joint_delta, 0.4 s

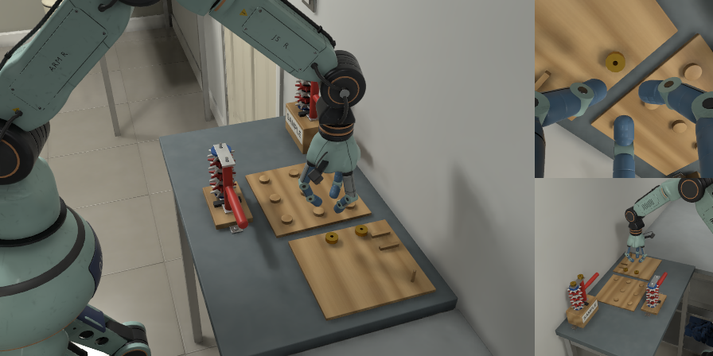R joints 13 30 91 3 51 -122, 511 -122 112, 0 0 -100, -30 95 0, 30, tips 0 -24 146, 19 11 146, -19 11 146. Torso joints 274. Base. Camera 172 -846 771, 23 76 -61, 96 -29 0

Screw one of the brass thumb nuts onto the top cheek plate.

R504553488502459463504t500499500i503502501m497502501 B500500500
